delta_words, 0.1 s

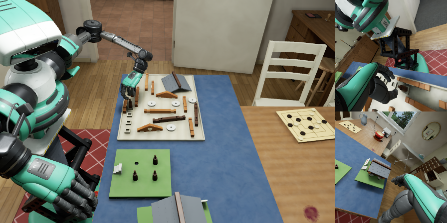R -204 514 310, 0 100 0, 99 0 -13, 96, tips 15 -12 123, 21 106 124, 4 106 125, -13 107 122, -28 104 102. L -175 811 1088, 0 100 -1, 69 1 73, 28, tips 15 -26 124, 23 -69 126, 6 -68 125, -10 -41 66, -21 -39 60. Base. Camera 915, 2 64 76, 100 -3 0

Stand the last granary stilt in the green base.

R right 0 L down 11 away 6 tipaway 0t500501500i500499500m500499500l500500500 B500500500
